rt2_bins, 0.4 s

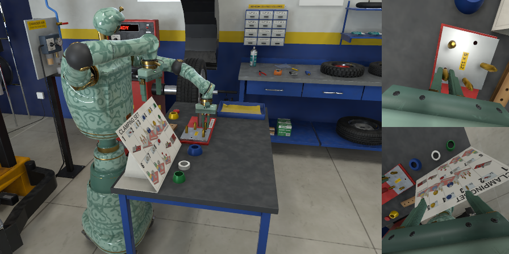R 380 -220 340, 0 0 -100, -26 -97 0, 95. L 557 114 66, 1 -18 -98, -100 -2 -1, 15. Base. Camera 817 -1325 723, -21 88 -41, 97 23 -1

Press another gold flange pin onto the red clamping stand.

0 128 128 128 128 128 128 35 127 127 124 128 128 128 255 128 128 128
